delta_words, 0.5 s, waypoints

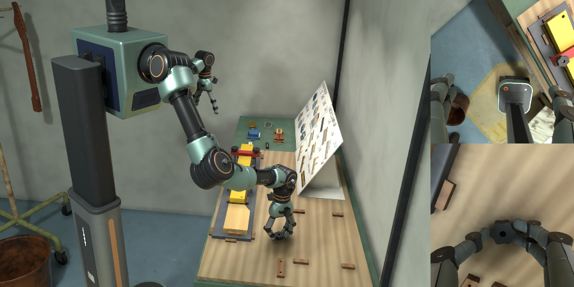R 222 901 1164, 0 100 0, 90 0 44, 30, tips 0 -25 145, 12 23 147, -12 22 147. L -51 667 1838, 0 100 0, 69 0 -72, 126, tips 0 75 145, 12 -74 147, -12 -74 147. Base. Camera 936, 0 42 91, 100 0 0

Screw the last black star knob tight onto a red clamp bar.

R close 19t500515495i500488496m500489496 L right 0 tipaway 0
